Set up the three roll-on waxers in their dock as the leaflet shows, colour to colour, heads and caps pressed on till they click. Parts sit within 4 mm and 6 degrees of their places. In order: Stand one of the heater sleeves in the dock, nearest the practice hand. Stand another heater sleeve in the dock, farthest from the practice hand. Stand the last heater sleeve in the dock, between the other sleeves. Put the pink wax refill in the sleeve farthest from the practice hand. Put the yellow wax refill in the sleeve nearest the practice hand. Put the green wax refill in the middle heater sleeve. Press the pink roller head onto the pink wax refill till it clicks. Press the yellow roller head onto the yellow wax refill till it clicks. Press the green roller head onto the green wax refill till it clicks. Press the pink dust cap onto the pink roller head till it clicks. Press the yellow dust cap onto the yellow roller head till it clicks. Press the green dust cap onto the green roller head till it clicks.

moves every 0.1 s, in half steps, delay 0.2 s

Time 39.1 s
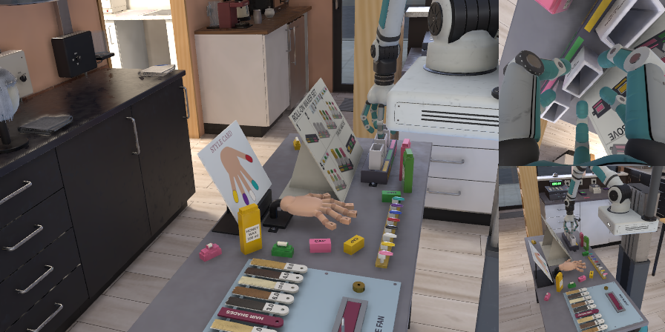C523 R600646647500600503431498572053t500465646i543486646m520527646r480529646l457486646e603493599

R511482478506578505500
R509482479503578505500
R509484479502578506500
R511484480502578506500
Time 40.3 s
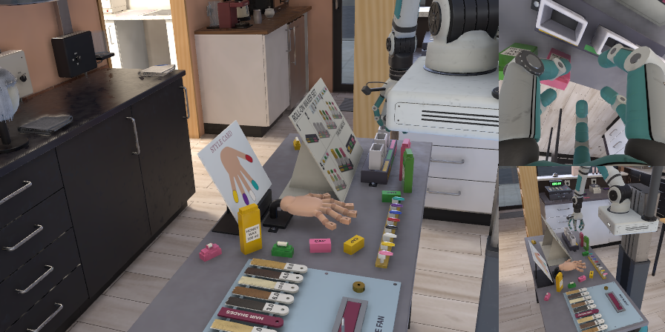C523 R607640634500600506586497551053t500465646i543486646m521528647r480528647l457486647e607483591

R513502474495578503500
R514504471494576502500
R514508471494572502500
R512512475496558501500
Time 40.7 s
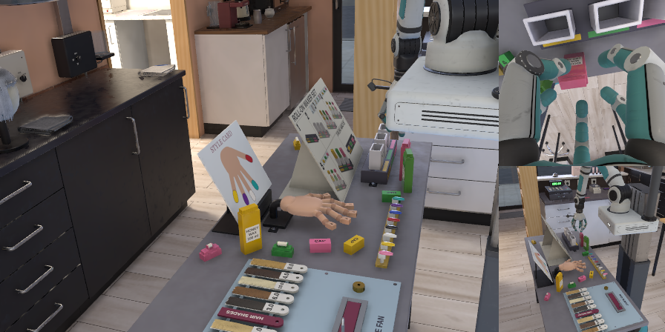C523 R610640628500600502600500495053t500465646i543486646m521528647r480528647l457486647e609483590

R509512481497542500500
R505508489500524500500
hold
R500500497500500500500
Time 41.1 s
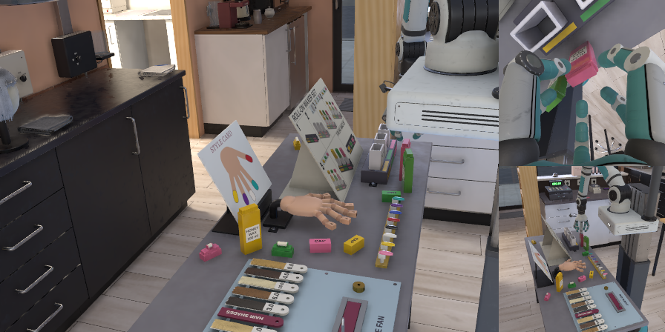C523 R612643624500600500593500462053t500465646i543486646m521528647r480528647l457486647e610484591

hold
R500498500
hold
R502504499t500502500i498501500m498497500r502498500l503501500
R502522496t500504500i496502500m496495500r503496500l505502500
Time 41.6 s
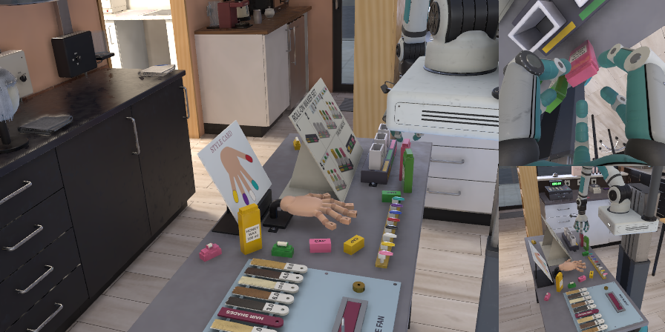C523 R612643624500600500592500462053t500465646i543486646m521528647r480528647l457486647e611484591

R503536498r503496500
R503542498t500504500i496502500m496495499r503496500l505502500
R500540497t500504500i496501500m496495499r503496500l505502500
R500528497t500504500i496501500m497495500r503496500l505501500
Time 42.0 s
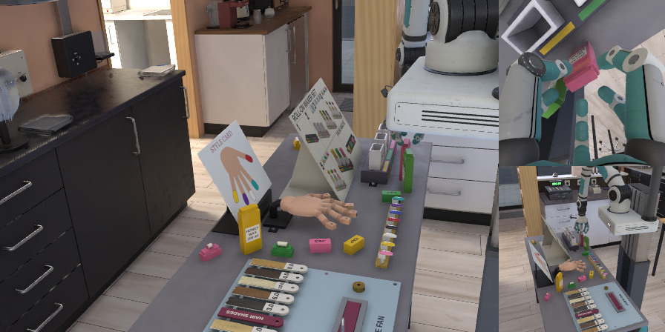C523 R612649624500600500593500462045t500468646i539487646m517524647r482525647l461488647e611489596

R500514497t500504500i496501500m497496500r503496500l505501500
R500504497t500504500i496501500m497496500r503496500l505501500
Rt500504500i496501500m497496500r503495500l505502500
Rt500504500i496501500m497496500r503495500l499500500
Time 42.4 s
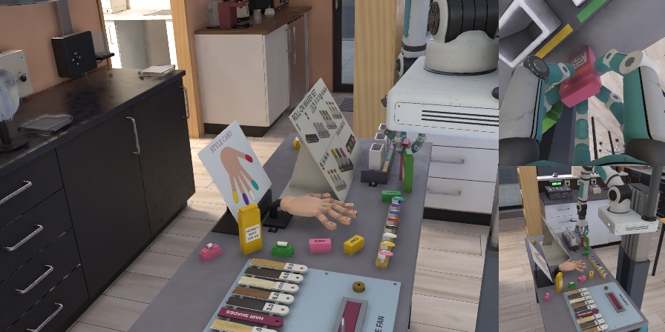C523 R612654624500600500593500462034t500473646i535488646m514519647r485520647l467489647e611493599

Rt500504501i501500500m497496500r503495500l499500500
Rt500504501i501500500m500499500r504495500
Rt500502500r502497499
Rt500505497i491503498m495493496r505493496l509503497
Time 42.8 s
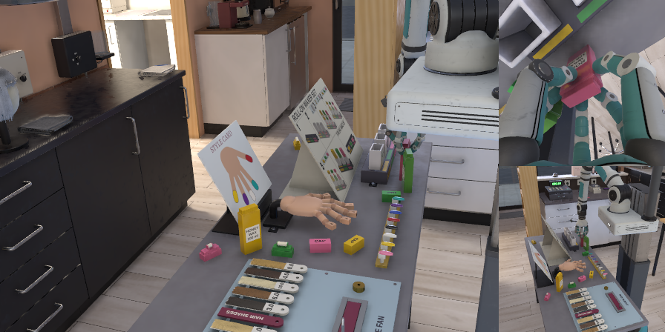C523 R612654624500600500593500462024t500478647i534489647m511515647r488516647l467489647e611493599

Rt500511493i482506493m489485490r509487490l518506493
Rt500516490i476508489m485480485r513481485l524507489
Rm488482486r512482486
R500494500500498500500t500515492i479506491m490483488r510483488
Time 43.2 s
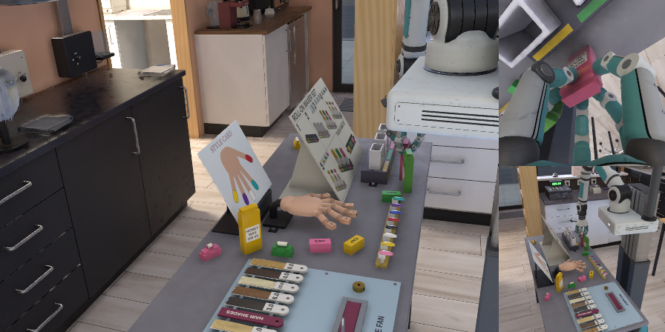C523 R612654624500600500593500462020t500479646i532490646m509514646r491514646l469490646e611493599

R500482500500496500500i479506491r509483489
R500470503501490502500m492483489
R501462509501476502500
R501458519500458500500
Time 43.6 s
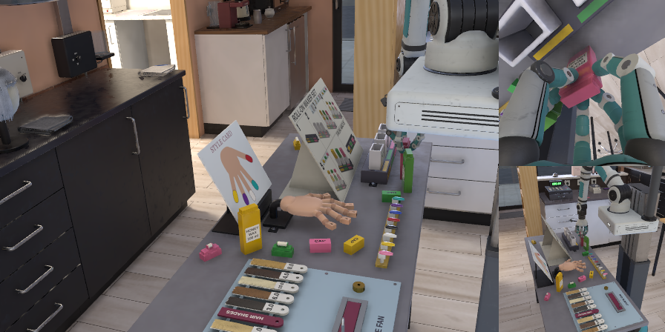C523 R612652625500600500593500464018t500479646i531490646m508513645r492513645l469490646e611490597

R501452526500442500500
R502448530500432500500i479505491m493483489r507483489
R503450529502426499500
R502454528504422499500
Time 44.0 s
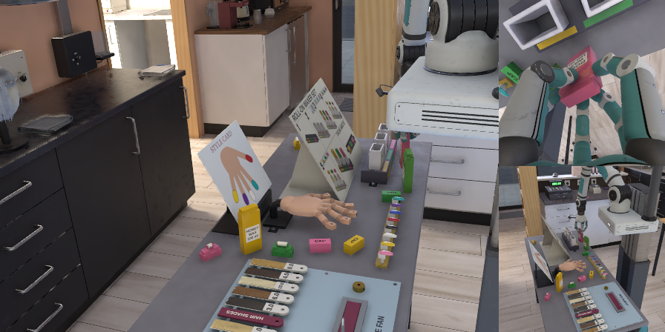C523 R612643629499600500600501499018t500479646i531490646m508513645r492513645l469490646e611484592

R501456526508422497500
R502456523509424496500
R501458522511424495500
R502462523511424495500t500516491m494482489r506482489
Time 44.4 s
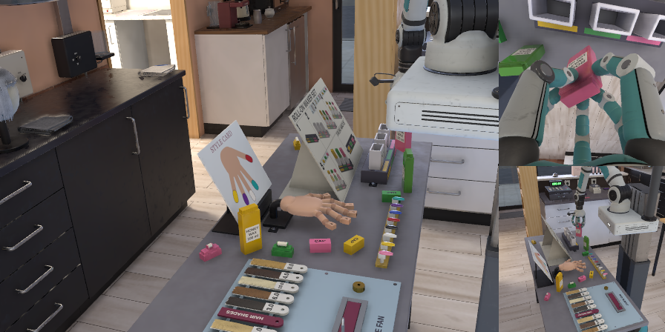C523 R613633636500600504584497554018t500479646i531490646m508513645r492513645l469490646e611479586

R500468527510424493500
R497474534506424491500
R493482539503422490500
R492488540499422491500i478506490m494482490r505482490
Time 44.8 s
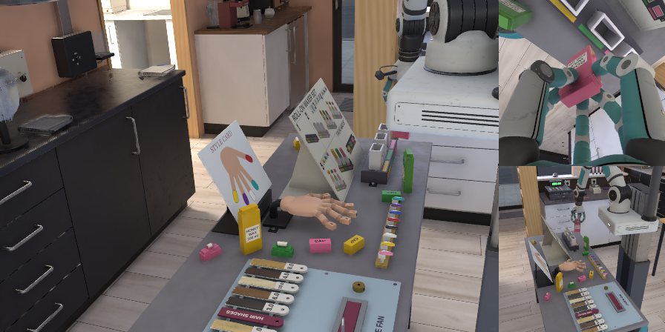C523 R613626642500599512541489591018t500479646i531490646m508513645r492513645l469490646e611476583

R491490543499422491500
R491490546497422492500
R491490546494424492500
R491488546494424492500
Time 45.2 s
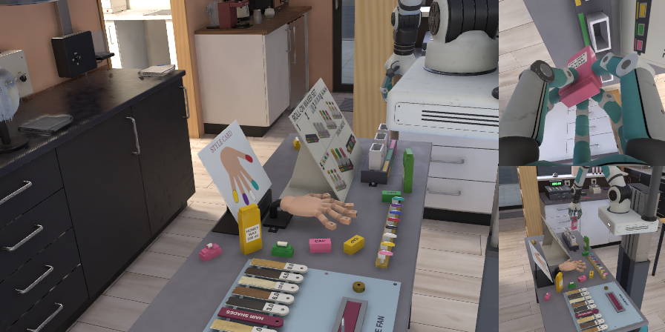C523 R611623652500599511483489598018t500479646i531490646m508513646r491513646l469490646e610479586

R490490549491424494500m495482490r504482490l523506489
R489492554490424497500
R487496558490426497500
R486500554493436497500
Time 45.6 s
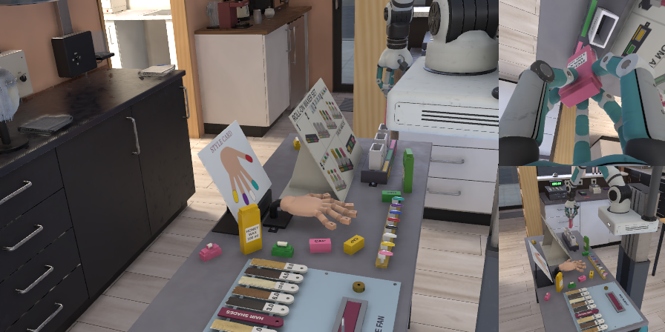C523 R609622663500600505432497573018t500479646i531490646m508513646r491513646l469490646e609484592

R489510540494452499500m496482490r504482490
R492512523498470501500
R496506508501486502500
hold
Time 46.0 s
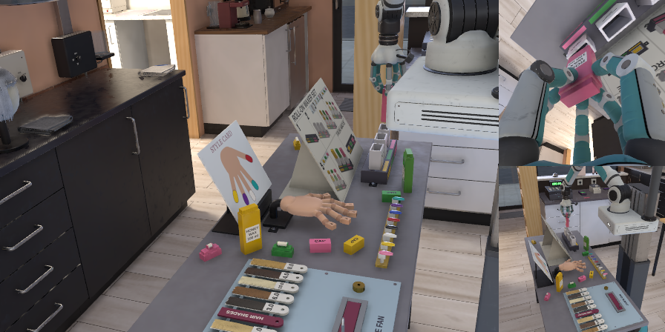C523 R606624674500600499407500536018t500479646i531490646m508513646r491513646l469490646e607492598

Ri478505490m497482491r503482491
hold
R502500499500500497500
R500508497
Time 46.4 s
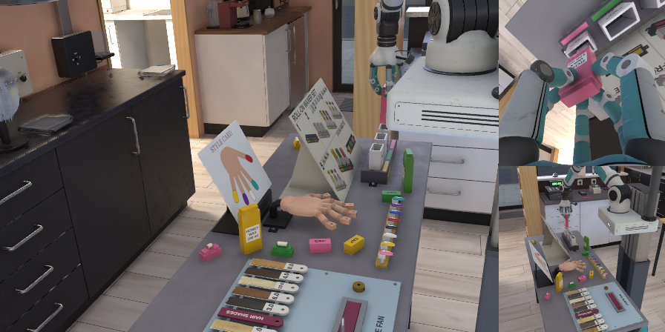C523 R606624674500600500406500535019t500479646i531490646m508513646r491513646l469490646e607492598

R499514496500498497500
R501518494
R500520497m498483490r502482490l524507488
R500522497502500499500
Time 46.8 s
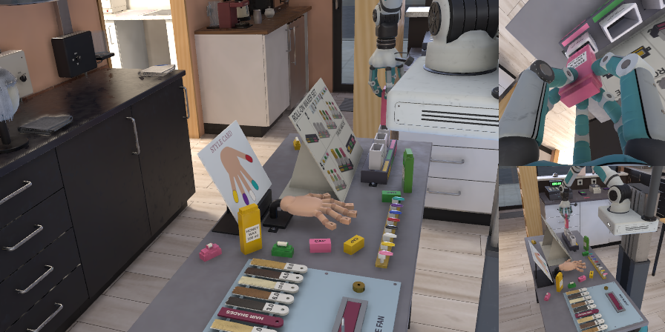C523 R606626674502600500406502534019t500478646i531489646m509513646r491513646l469490646e607494599

R500526497
R500534497m498483491r501483491
R500544497
R500550497
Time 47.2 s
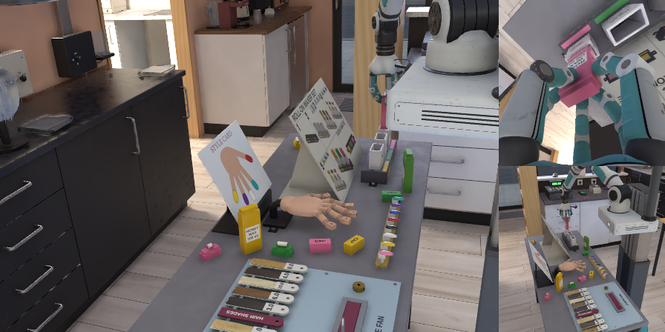C523 R606632674502600501406502534018t500478646i531489646m509512645r491512646l469490646e606498602

R500554497
R500550497
R500544497t500517490m499483492r500483491
R500532497
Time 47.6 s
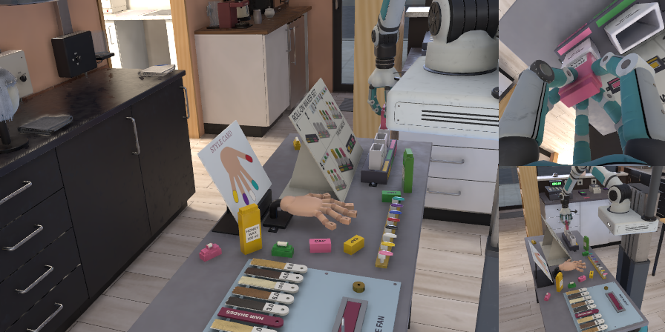C523 R606644674502600500406502534019t500478646i531489646m509512645r491512646l469490646e606506606

R500520497
R500508497
hold
hold
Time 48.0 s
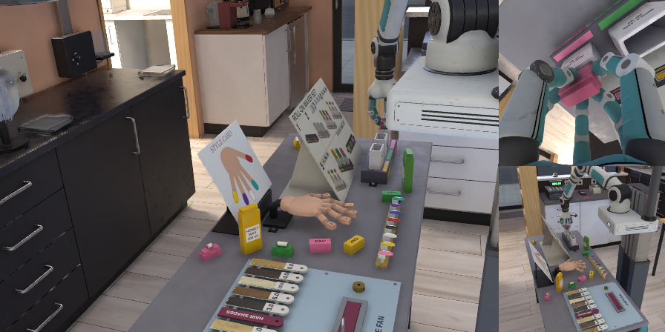C523 R606650674502600501406502534019t500478646i531489646m509512646r491513645l469490646e606509608

Rt500494499i504499500m502503500r498503500l496499500
Ri504499499l496499499
Rt500495498
Rt500494499i504499499m503503500r497503500l496499499
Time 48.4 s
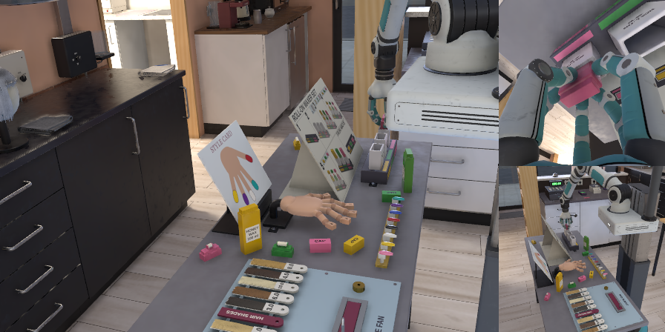C523 R606651674502600501406502534023t500475645i534489646m510514645r490514645l467489646e606510608

Rt500494501i506498500m503503500r497503500l494498500
Rt500494502i508498501m503503500r497503500l493497501
Rt500496502i508498501m502503499r498503499l492497501
Ri506498501m502503499r498504499l494498501
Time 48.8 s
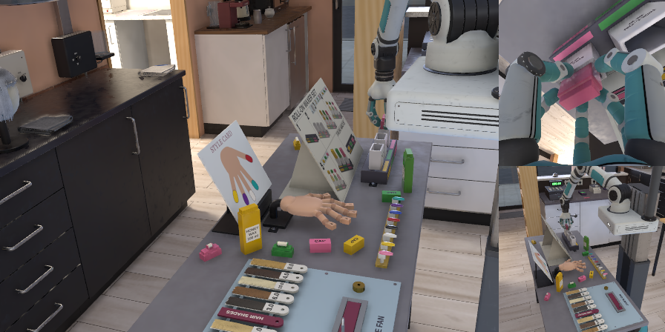C523 R606651674502600501406502534033t500468645i539487645m513517645r487517645l462488645e606510608

Rt500499501i503499501m503504500r497504500
Rm504505502r496506502
Rm504506502r495506502
Rm504506501r496506501
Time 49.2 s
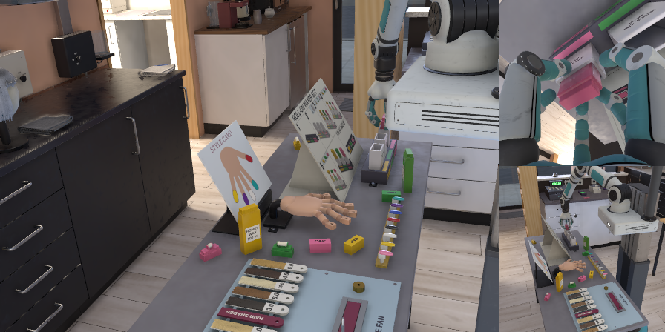C523 R606651674502600501406502534043t500466647i545485646m516522645r484522645l456486646e606510608

R500496497m504505501r497505501
R502480499
R500464500
R499454498
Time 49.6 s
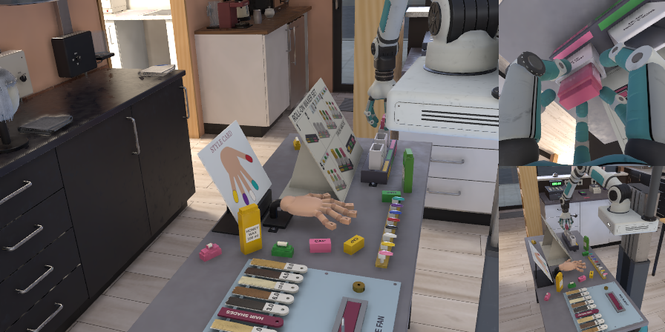C523 R606650674502600501406502534051t500466647i545485646m520527647r480527646l456486646e606509607

R498452494m500501500
R487458478503500500500
R474464460508500501500
R456466438520498503500
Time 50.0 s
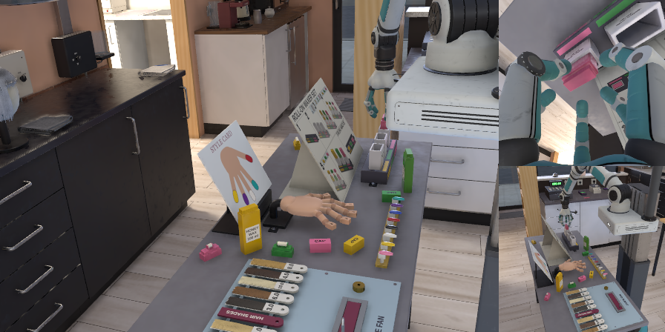C523 R605640672502600502406501534052t500466647i545485646m520528647r480528647l456486646e606501604

R445464419529498506500
R438464404530500508500
R433466398526500509500
R430470397513500508500
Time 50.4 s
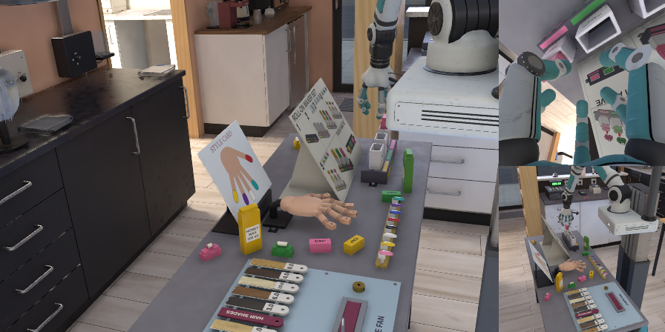C523 R593633657498598520406492533053t500466647i545485646m520528647r480528647l456486646e601484591

R429470399500500507500
R429472399495502506500
R426476398492504506500
R424478399490510507500
